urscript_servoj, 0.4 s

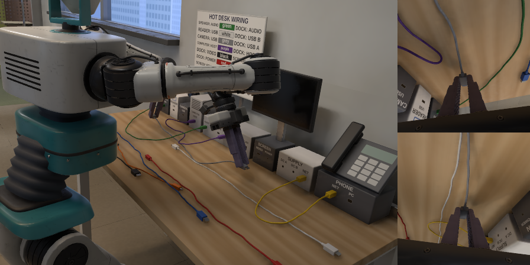R joints 99 47 -111 107 -100 102 -22, 422 -342 823, -7 -49 -87, 99 -15 0, 16. L joints 97 17 -112 77 76 -89 127, 578 206 814, 21 46 -86, -91 41 0, 16. Torso joints 276. Base. Camera -480 -869 1284, 74 58 -34, 63 -77 6
servoj([1.7231, 0.8117, -1.9361, 1.8687, -1.7398, 1.7813, -0.3837]) # right
rq_move(224) # right
servoj([1.6868, 0.3036, -1.9616, 1.3451, 1.3278, -1.5550, 2.2114]) # left
rq_move(224) # left
set_torso([0.276])
set_base([0.000, 0.000, 0.0000])

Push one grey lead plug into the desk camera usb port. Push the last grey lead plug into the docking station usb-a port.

servoj([1.8553, 0.5998, -1.9245, 1.8439, -1.6806, 1.7625, -0.5897]) # right
rq_move(255) # right
servoj([1.8031, 0.4034, -1.9595, 1.5290, 1.3026, -1.4614, 1.9517]) # left
rq_move(255) # left
